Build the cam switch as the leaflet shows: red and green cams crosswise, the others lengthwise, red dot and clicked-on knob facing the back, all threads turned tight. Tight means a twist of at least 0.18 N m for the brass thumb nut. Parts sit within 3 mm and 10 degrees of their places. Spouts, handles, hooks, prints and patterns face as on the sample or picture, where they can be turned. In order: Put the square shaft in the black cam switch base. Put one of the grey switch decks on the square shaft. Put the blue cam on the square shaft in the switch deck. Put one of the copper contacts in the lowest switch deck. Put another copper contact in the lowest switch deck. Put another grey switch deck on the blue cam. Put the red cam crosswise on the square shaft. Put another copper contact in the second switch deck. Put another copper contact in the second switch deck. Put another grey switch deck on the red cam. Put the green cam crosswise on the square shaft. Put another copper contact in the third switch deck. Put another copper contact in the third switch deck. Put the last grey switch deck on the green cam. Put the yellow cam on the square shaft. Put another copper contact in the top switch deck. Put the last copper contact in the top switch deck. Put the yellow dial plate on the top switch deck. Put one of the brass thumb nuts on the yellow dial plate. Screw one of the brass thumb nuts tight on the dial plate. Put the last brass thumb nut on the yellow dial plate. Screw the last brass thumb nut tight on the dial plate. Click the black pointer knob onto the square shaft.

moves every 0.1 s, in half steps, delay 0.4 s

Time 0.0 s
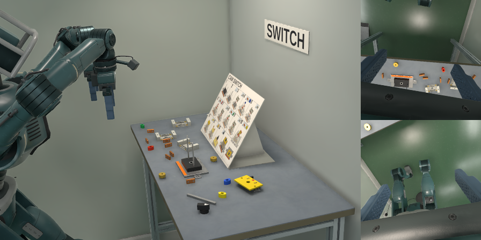C520 R437608565500600500512500401110e409572499 L410615639500600500487500599110e379574705

hold
B504500501
B513499504
B527497508
B540496512
B551495516
B559494518
B563494519
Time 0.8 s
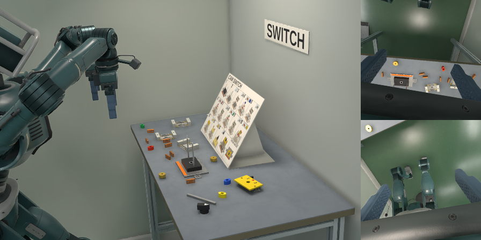C520 R439608566500600500512500401110e411572500 L412615639501600500487500599110e380574706

B565494520
B563494519
B560494518
B552495516
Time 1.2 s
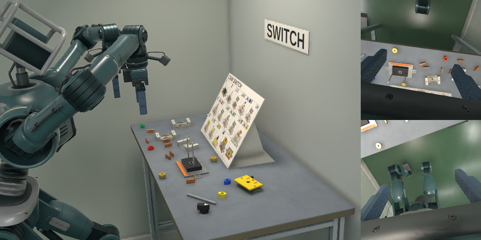C520 R464608572500600500517500401110e434572503 L433615644500600500482500598110e395574708

B541496513
B529498509
B516499505
hold
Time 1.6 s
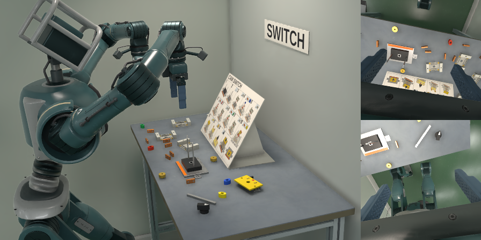C520 R491609580499600500522500403110e466572510 L456615650500600500476500597110e415574712

hold
hold
hold
hold
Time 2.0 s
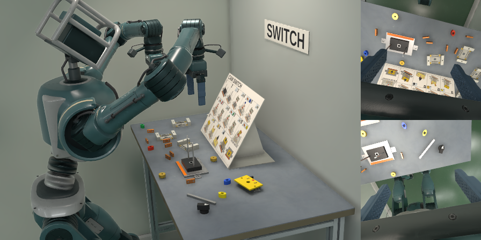C520 R502609584499600500525500403110e482572514 L466616653500600500474500597110e425574715

hold
hold
R498508501499504498460 L500504506
R498520501501508496460 L500512515
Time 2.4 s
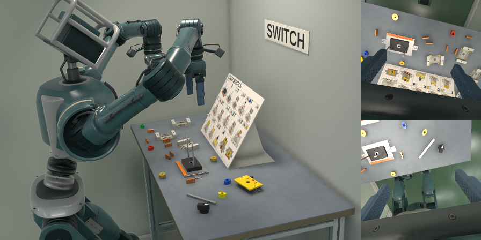C520 R501608584500600500525500403110e481572514 L465615653500600500474500597110e425574715

R496546501503516491460 L500528534499500502500
R494572502504526484460 L501546550499500504500
R490600501502536479460e499514482 L500562569498500507500
R487618500501542475460e502510493 L500574584499500509500
R485624500498546473460e511508509 L501580592499500509500
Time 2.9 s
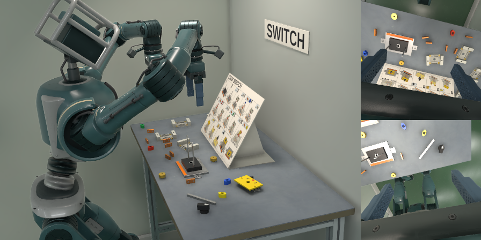C520 R501610584501600500522500402095e482572514 L465616654500600500474500597110e425575716

R485624500498546473462e523506533 L501582592499500509500
R487624498496546474500e532506557 L501584592499500509500
R484626496494548475500e542510581 L501584594500500508500
R484626495490548476500 L501584594500500506500
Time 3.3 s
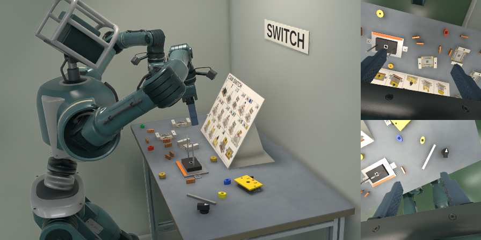C520 R499630584516599499498499400060e482575510 L465628668496600499474500597110e419586724

R484622495489546476500 L500580590500500506500
R486612496490538480500 L499572580498500507500
R489594499493528485500 L500560567500500506500
R495568497498516492500 L500542548501500504500
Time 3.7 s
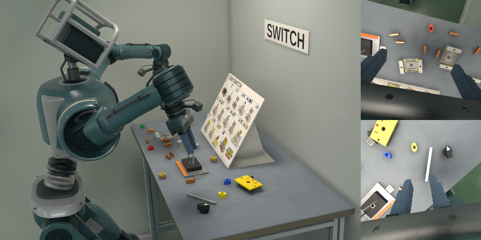C520 R496656583532594487465499406024e488577522 L466646687489599497474500597110e410598730

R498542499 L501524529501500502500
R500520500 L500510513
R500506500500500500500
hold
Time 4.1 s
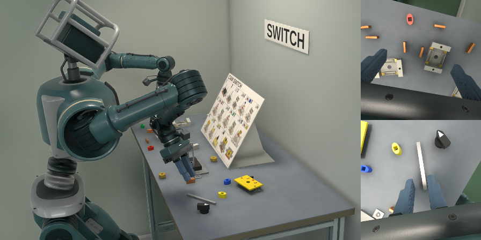C520 R493679583539587470441499419022e497588544 L466661704484599496474500597110e404605732

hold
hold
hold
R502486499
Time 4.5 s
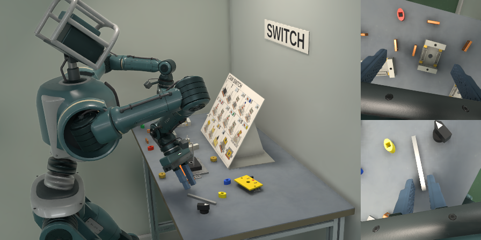C520 R493685583540587469439500421022e498592547 L466664708483598496474500597110e404606732

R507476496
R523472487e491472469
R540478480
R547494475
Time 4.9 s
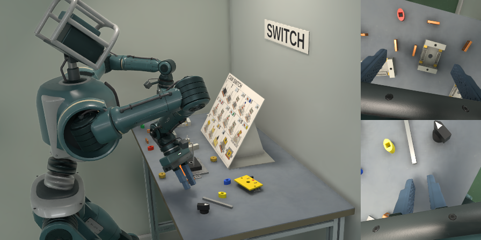C520 R493685582540587469439500421022e498592547 L466664708483599496474500597110e404606732

R542512475e502516460
R529524485e510538470
R514528492e510538486
R504518499e506522498
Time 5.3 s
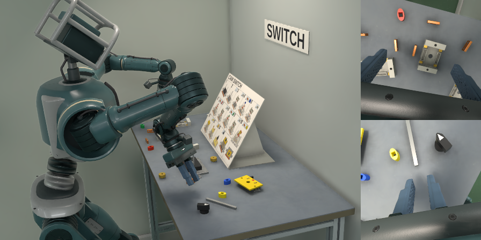C520 R497680580540587469439500421022e497587541 L466664708483599496474500597110e404607732

hold
hold
hold
R509504495500502500500
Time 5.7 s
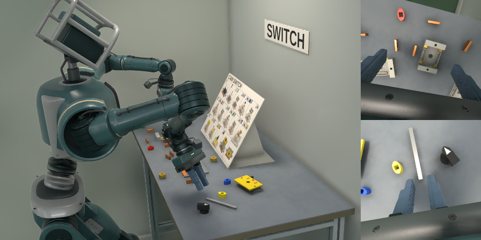C520 R504684576539587469439499421022e498593535 L466664708483599496474500597110e404606732

R518508490e502518480
R519520488e506534471
R515530489502500499500e505536482
R509536495e505530496
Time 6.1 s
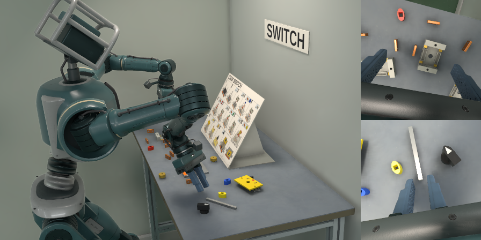C520 R504685576540587469439500421022e498593535 L466664708483599496474500597110e404607732

R502534499e506534498
R498526501e505532496
R500514500e502530493
hold
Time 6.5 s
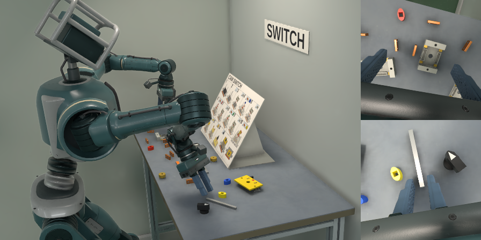C520 R507689574539587469438500421022e499599531 L466664708483599496474500597110e404606732

R500502500
hold
hold
R507502496
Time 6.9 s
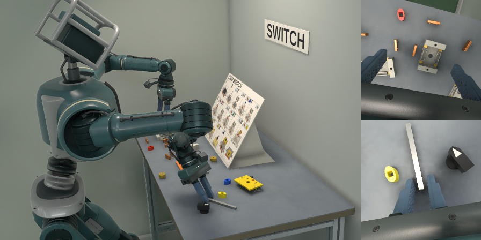C520 R508694574539587469438500421022e500605530 L466664708483599496474500597110e404606732

R512502492
R512502492
R507502496500500500478
R503502497
hold
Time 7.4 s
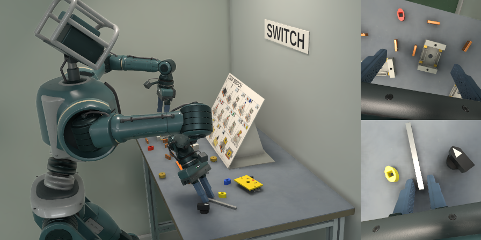C520 R508694574539587469438500421022e500606530 L466664708483599496474500597110e404607732

hold
hold
hold
R500500500
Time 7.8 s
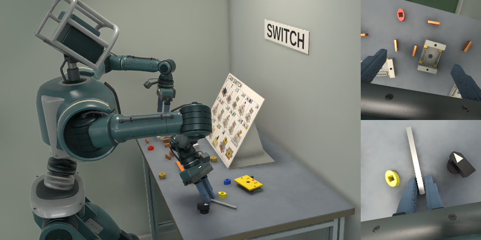C520 R509694573539587469438500421015e500606528 L466664708483599496474500597110e404607732

R500488500
R500470500
R501438502
R499412504501502502500
R494392514507506510500
R490382530517512522500
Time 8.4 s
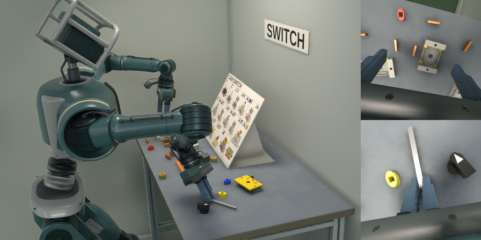C520 R509693573539587469438500421007e500605528 L466664708483599496474500597110e404607732

R484382549529520533500
R478386565540524542500e479468473
R477390574548526546500
R477388576551528545500
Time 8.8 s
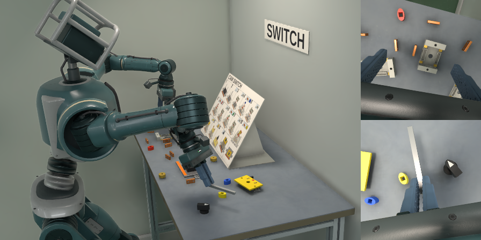C520 R509677574536589471437500422007e497596523 L466664708483599496474500597110e404607732

R478392578552528541500
R478396580553528538500
R479418588555526536500e501512491
R479446594556526533500e506526494
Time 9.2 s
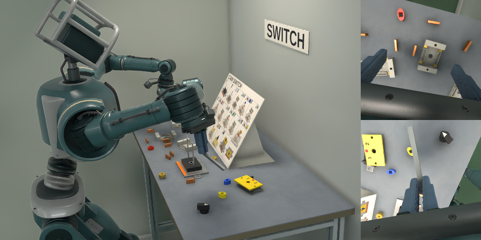C520 R505652587507600493425500434007e492589517 L466664708483599496474500597110e404606732

R478480605557528531500e511542495
R478508613561528527500e516560497
R479532611560524524500e518568503
R483544601554522519500
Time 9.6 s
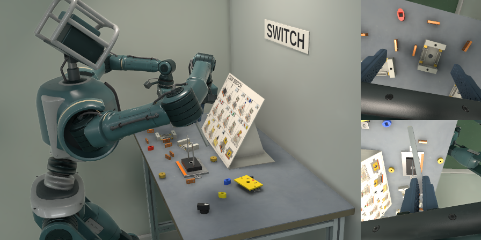C520 R500631604482593532413501450007e492590514 L466664708483599496474500597110e404606732

R487558573537516512500
R490568543523510506500
R493580519511504503500
R495584506
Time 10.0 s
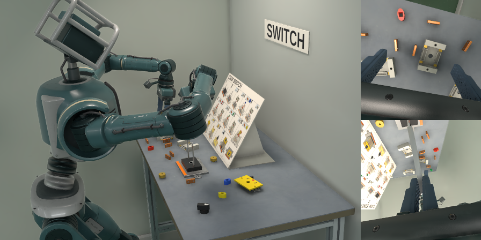C520 R496631626476567570406500467007e495601515 L466664708483599496474500597110e404606732

R498582501
R500578500
R500562500
R499542498
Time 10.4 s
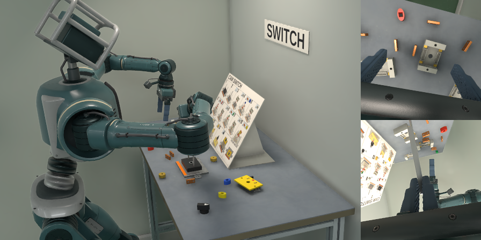C520 R495644637479550584403500475007e497613517 L466664708483599496474500597110e404606732

R498522499
hold
R500500500
hold
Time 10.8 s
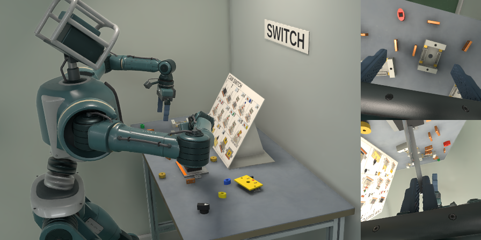C520 R494660637478550584403500475007e497622518 L466664708483599496474500597110e404606732

hold
R502500501
R505502503
R502508501
R500512500
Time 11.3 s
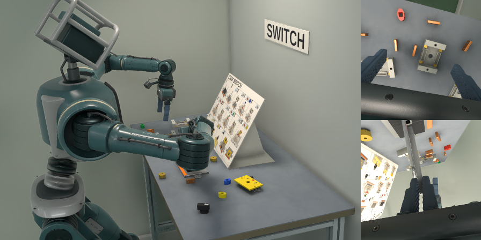C520 R494663637478550584403500475007e497623518 L466664708483599496474500597110e404606732

R500514500
R500512500
R500510500
R500510500
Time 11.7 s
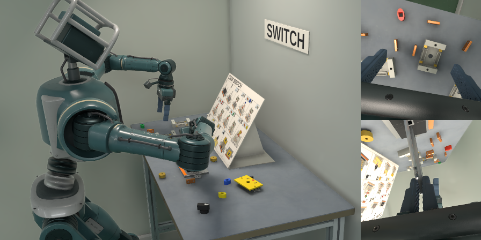C520 R495664637478550584403500475007e497624518 L466664708483599496474500597110e404606732

R500510500
R500510500e501500504
R500508500
R500506500
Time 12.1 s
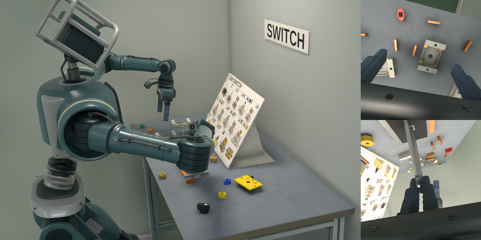C520 R495666637479550584403500475007e497625518 L466664708483599496474500597110e404606732

hold
R500502500
hold
hold
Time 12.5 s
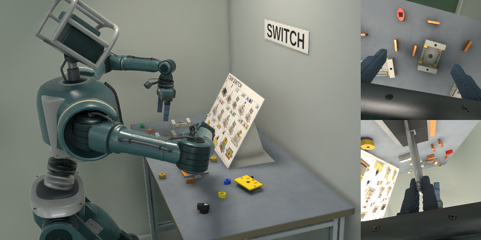C520 R495668637478550584403500475007e497626519 L466664708483599496474500597110e404607732

R500500500500500500510
R500500500500500500507
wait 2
R500494500 L504502499500498500492
R500484500 L508504493
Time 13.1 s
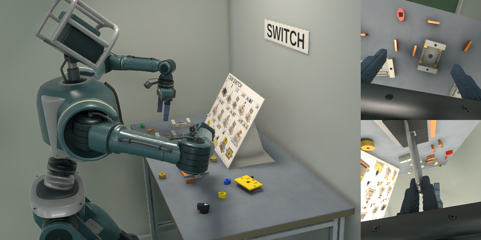C520 R495668637478550584403500475008e497626519 L466664708483599496474500597110e404607732

R501464496499500498500 L520510483499494504500e532488494
R501444491498500499500 L535518472498490507500e555486489
R504436478493500498500 L555530460497484509500e576490483
R506446458484500496500 L566540450495480512500e596498473
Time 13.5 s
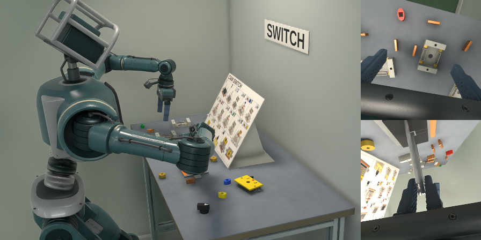C520 R495668637478550584403500475014e497626519 L466664708483599496474500597106e404606732

R509460428475500495500 L575544444494476514500e604506464
R513474400466500492500 L576544441493476512500e604510456
R518480382462500491500 L564544449495480510500e584520460
R518482373459500489500 L548548465495486506500e558526470
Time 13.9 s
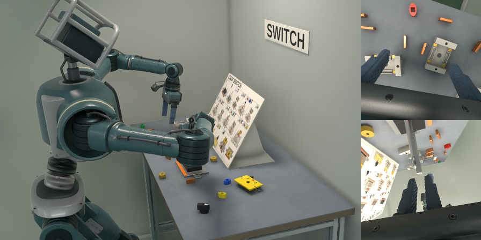C520 R495658635479552583403500475014e497619517 L473668702479598493467500594102e415604730

R517482371457498488500 L527544479497492503500e535520479
R517482371455498489500 L512536492e519514488
R519480369455500491500 L503522497e507510496
R519478371455500489500 Le499508502
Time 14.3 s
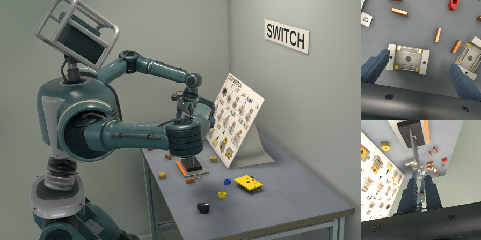C520 R498651616483570569403500476014e491607505 L488677691471595485452499588102e435607722

R516482376457500490500
R515482393464498492500
R512488417471500494500
R510490445480500496500
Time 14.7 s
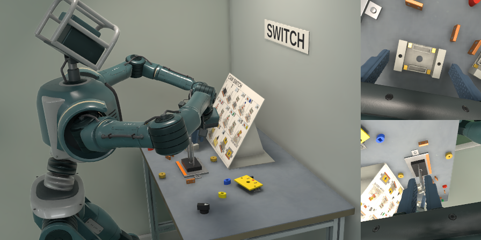C520 R501647590489588545403500476014e482600495 L492684688470594483449500586102e440610719

R505496469489500497500
hold
R501500498
hold
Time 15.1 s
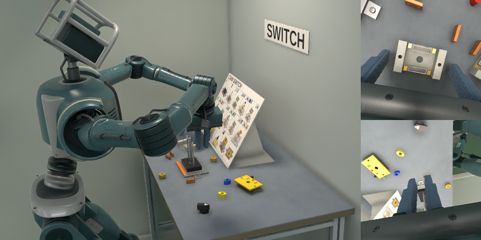C520 R504643567494597522403500476014e475597489 L492685688471594483449500586102e440611719

hold
L501510502
L501522502
L500532500
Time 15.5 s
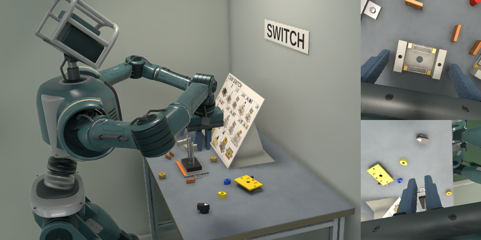C520 R505643563496598517403500476014e474597488 L492685688471594483449500586102e440611719

L500532500
L502524499
L502514499
L500506500
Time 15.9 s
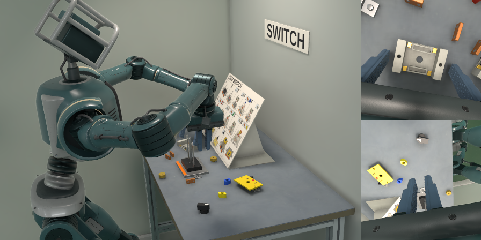C520 R505643563496598517403500476014e474597488 L492688689471594483449500586102e440612719

hold
L498500501500498500500
hold
L500500500
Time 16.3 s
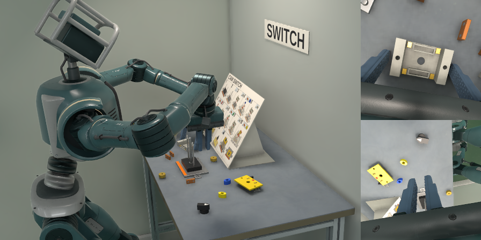C520 R505643563496598517403500476014e474597488 L493692688471594483449500586102e441614718

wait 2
L499500498
hold
L500500500500500500460
L500500500500500500460
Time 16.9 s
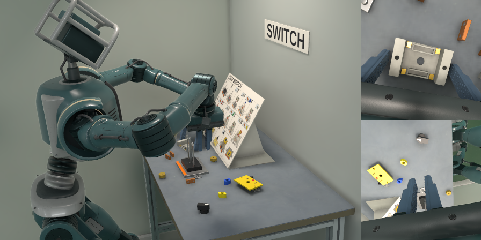C520 R505643563495598517403500476014e474597488 L492692689471594483449500586102e441615718

L500500500500500500460
L500500500500500500460
L500498500500500500490
L500488500500500500490
L500472500500500500490e498480501
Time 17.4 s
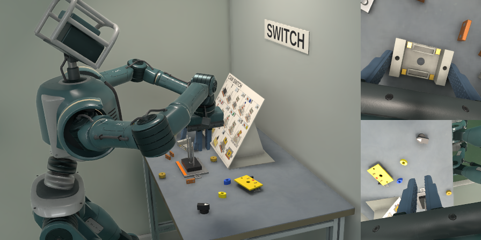C520 R505643563495598517403500476014e474597488 L492692688471594483449500586089e441615718

L503446497500502500500
L507424489
L520410471500506500500
L532410455500508500500
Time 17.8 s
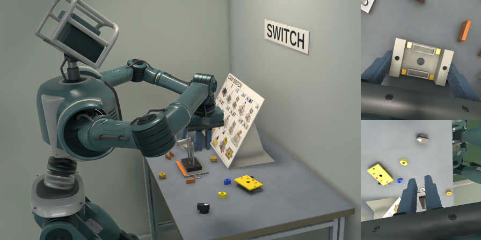C520 R505643563495598517403500476014e474597488 L492691688471594483449500586088e441614718

L546410438500512500500e543460457
L549414428500514500500e554458444
L539422417500514500500
L525432411498514501500
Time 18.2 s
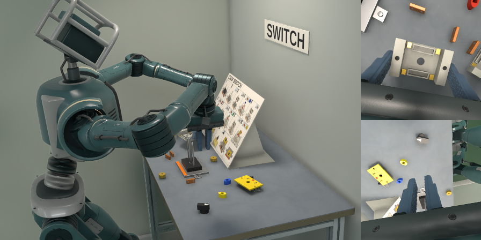C520 R505643564496598517403500476014e474597488 L494677686471594483450500587088e441608718

L503450401498514501500
L483470396500514500500
L466486395500514500500e519480467
L458496404500512500500
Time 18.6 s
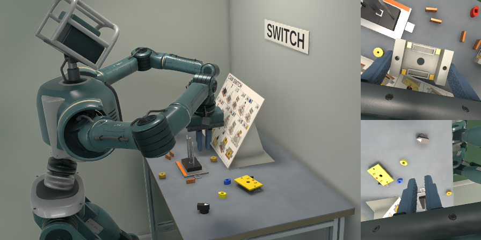C520 R505643563495598517403500476014e474598488 L503660671469594487459500591088e451600708

L465508425498510501500
L476518449498506501500
L487526472
L494526487500502500500
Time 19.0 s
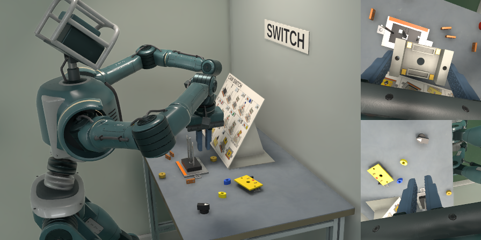C520 R505643563495598517403500476014e474597488 L500652650468594490468499595088e457596699

L497516497
hold
hold
hold
